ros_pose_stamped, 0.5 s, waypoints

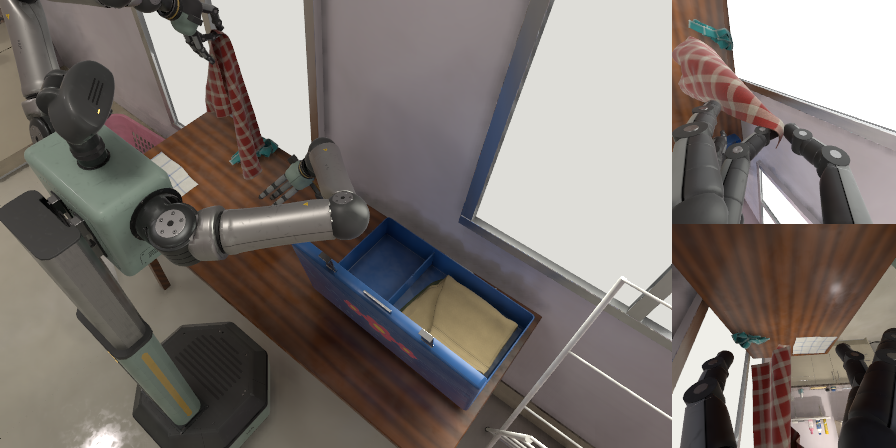R 501 -111 289, -1 57 -82, -100 -1 0, 121, tips 0 -70 146, 23 103 129, 0 68 147, -23 103 129. L 531 139 695, 71 -3 -70, 70 -1 71, 0, tips 0 8 145, 23 -77 146, 0 -7 148, -23 -78 145. Base. Camera -183 -886 1452, 45 39 -80, 65 -76 0
right_pose: {position: {x: 0.5014, y: -0.1110, z: 0.2887}, orientation: {x: -0.677, y: 0.673, z: 0.211, w: 0.208}}
right_gripper: {position: 0.1207}
right_thumb: {thumb_x: 0.0000, thumb_y: -0.0700, thumb_z: 0.1456}
right_index: {index_x: 0.0230, index_y: 0.1030, index_z: 0.1289}
right_middle: {middle_x: 0.0000, middle_y: 0.0684, middle_z: 0.1473}
right_ring: {ring_x: -0.0230, ring_y: 0.1028, ring_z: 0.1290}
left_pose: {position: {x: 0.5308, y: 0.1389, z: 0.6953}, orientation: {x: 0.660, y: 0.644, z: 0.267, w: 0.280}}
left_gripper: {position: 0.0000}
left_thumb: {thumb_x: 0.0000, thumb_y: 0.0077, thumb_z: 0.1452}
left_index: {index_x: 0.0230, index_y: -0.0775, index_z: 0.1455}
left_middle: {middle_x: 0.0000, middle_y: -0.0070, middle_z: 0.1480}
left_ring: {ring_x: -0.0230, ring_y: -0.0783, ring_z: 0.1447}
base: {forward: 0.0000, left: 0.0000, turn_left: 0.000}

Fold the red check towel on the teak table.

right_pose: {position: {x: 0.5021, y: -0.0905, z: 0.2924}, orientation: {x: -0.677, y: 0.673, z: 0.211, w: 0.208}}
right_gripper: {position: 0.0874}
right_thumb: {thumb_x: 0.0000, thumb_y: -0.0553, thumb_z: 0.1450}
right_index: {index_x: 0.0230, index_y: 0.1020, index_z: 0.1294}
right_middle: {middle_x: 0.0000, middle_y: 0.0476, middle_z: 0.1466}
right_ring: {ring_x: -0.0230, ring_y: 0.1028, ring_z: 0.1293}
left_pose: {position: {x: 0.5272, y: 0.1513, z: 0.6968}, orientation: {x: 0.705, y: 0.593, z: 0.245, w: 0.302}}
left_thumb: {thumb_x: 0.0000, thumb_y: -0.0069, thumb_z: 0.1380}
left_index: {index_x: 0.0230, index_y: -0.0774, index_z: 0.1456}
left_middle: {middle_x: 0.0000, middle_y: 0.0166, middle_z: 0.1351}
left_ring: {ring_x: -0.0230, ring_y: -0.0779, ring_z: 0.1448}
base: {forward: 0.0001, left: -0.0002, turn_left: 0.000}
